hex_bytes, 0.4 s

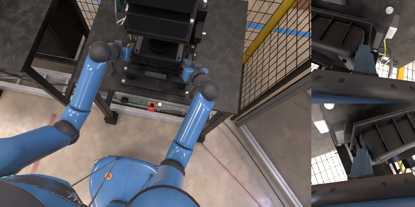R 130 839 455, -26 56 79, -96 -26 -14, 0. L -105 838 504, 36 80 48, -92 21 34, 0. Camera 1969, 0 95 31, 100 0 0

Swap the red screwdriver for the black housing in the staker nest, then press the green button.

7D97E0826800800800FFD7CC80F8347F98067F5FFF
